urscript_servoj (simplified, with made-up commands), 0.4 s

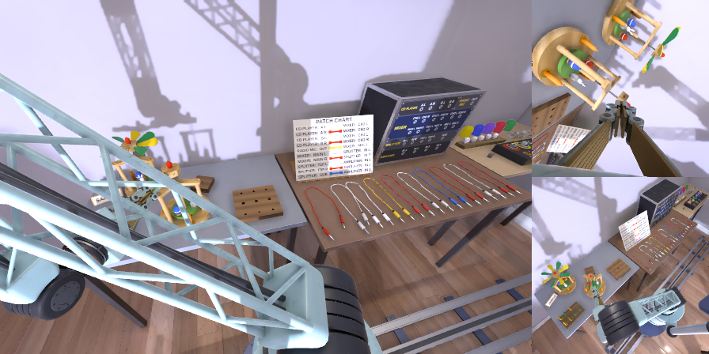R joints -32 43 137 -87 84 60, 638 -13 252, 48 -87 -11, 47 16 87, 1. Torso joints 42. Base. Camera 33 143 721, 48 -60 -64, -78 -62 0
servoj([-0.5628, 0.7439, 2.3835, -1.5151, 1.4652, 1.0465])
rq_move(253)
set_torso([0.042])
set_base([0.000, 0.000, 0.0000])

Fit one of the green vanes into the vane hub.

servoj([-0.5615, 0.7285, 2.3815, -1.5120, 1.4479, 1.0259])
rq_move(232)
set_base([0.000, 0.000, -0.0002])
